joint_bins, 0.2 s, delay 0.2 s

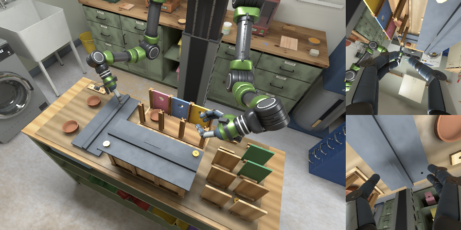R joints 24 6 104 44 -108 105, 475 -312 114, -5 4 -100, -39 -92 -2, 103, tips 0 -61 145, 12 59 147, -12 59 147. L joints 20 41 82 54 -103 -161, 634 235 379, -29 -76 -58, 95 -18 -25, 21, tips 0 20 146, 12 -18 146, -12 -19 146. Torso joints 746. Base. Camera 1062 286 936, -58 -23 -78, -41 91 4

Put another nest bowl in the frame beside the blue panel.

141 144 100 124 132 116 209 128 128 128 128 128 128 128 128 128 128 128 128 128 128 128 43 128 128 128 128 128 128 128 128 128 128 128 128 128
